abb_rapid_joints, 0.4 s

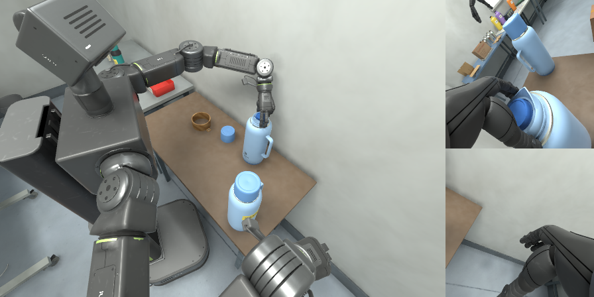R joints -62 70 90 126 87 -81 17, 358 -443 400, 0 0 -100, 100 0 0, 81, tips 13 -10 103, 18 89 104, 3 90 105, -11 90 102, -24 88 86. L joints 91 24 -97 61 130 -73 -76, 577 67 280, 0 0 -100, 26 96 0, 73, tips 12 3 104, 21 -82 106, 5 -84 105, -9 -36 47, -18 -35 43. Torso joints 741. Base. Camera 186 -461 872, 24 58 -78, 93 -38 0
T_ROB_R: MoveAbsJ [-62.5,70.4,89.6,126.2,87.1,-80.6,16.8], vmax, fine, tool0;
T_ROB_R: g_MoveTo 80.6;
T_ROB_R: Set_thumb [12.5,-10.4,103.3];
T_ROB_R: Set_index [17.8,89.0,104.3];
T_ROB_R: Set_middle [3.3,89.6,105.3];
T_ROB_R: Set_ring [-10.5,89.9,102.2];
T_ROB_R: Set_little [-23.7,87.8,85.8];
T_ROB_L: MoveAbsJ [91.0,24.0,-96.9,61.0,129.9,-73.0,-75.7], vmax, fine, tool0;
T_ROB_L: g_MoveTo 73.3;
T_ROB_L: Set_thumb [12.3,2.9,104.5];
T_ROB_L: Set_index [20.6,-81.7,105.6];
T_ROB_L: Set_middle [5.3,-84.4,105.1];
T_ROB_L: Set_ring [-8.9,-35.9,46.8];
T_ROB_L: Set_little [-18.3,-34.7,43.2];
Set_torso [741.1];
Set_base [0.0,0.0,0.0];

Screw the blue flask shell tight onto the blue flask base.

T_ROB_L: MoveAbsJ [93.8,24.5,-95.5,61.7,130.0,-75.3,-72.7], vmax, fine, tool0;
T_ROB_L: g_MoveTo 80.2;
T_ROB_L: Set_thumb [12.3,7.6,104.0];
T_ROB_L: Set_index [20.5,-87.4,104.6];
T_ROB_L: Set_middle [5.3,-87.9,105.2];
T_ROB_L: Set_ring [-8.9,-34.4,51.4];
T_ROB_L: Set_little [-17.6,-32.3,48.3];
